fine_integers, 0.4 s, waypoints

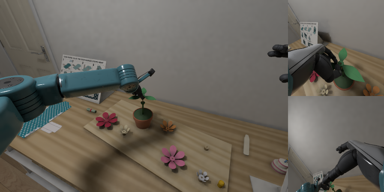R 502 -211 457, 26 97 -3, 94 -24 23, 96, tips 15 -12 123, 21 106 124, 4 106 125. L 680 154 199, 32 -37 -87, -70 -71 5, 2, tips 18 -34 107, 19 -56 108, 6 -45 64. Base. Camera 168 20 549, 82 19 -54, 22 -97 0
50243,-21057,45674,-13254,-12910,-15461,9600,1503,-1192,12311,2122,10562,12425,404,10615,12531,68021,15428,19945,26299,-10499,6533,175,1784,-3364,10664,1924,-5591,10828,639,-4487,6441,0,0,0

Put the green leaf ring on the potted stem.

50243,-21055,45676,-13268,-12896,-15464,9600,1501,-1190,12311,2123,10560,12426,403,10614,12531,68018,15435,18740,26297,-10500,6537,90,1768,-3591,10512,1970,-5174,10590,639,-4488,6431,-7,45,-1
